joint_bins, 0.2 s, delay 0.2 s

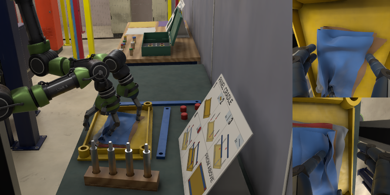R joints -27 0 104 -7 -88 -157, 400 -48 58, -37 -3 -93, -93 -6 37, 69, tips 0 -44 145, 12 43 147, -12 43 147. L joints -18 2 100 -7 -76 -165, 475 96 47, -23 2 -97, 97 -5 -23, 111, tips 0 65 145, 12 -63 147, -12 -64 147. Torso joints 717. Base. Camera 671 -1145 668, -7 91 -40, 100 6 -4

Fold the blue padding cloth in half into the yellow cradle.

129 129 127 128 128 127 143 128 128 128 128 128 128 128 128 128 128 128 128 128 128 128 225 128 128 128 128 128 128 128 128 128 128 128 128 128
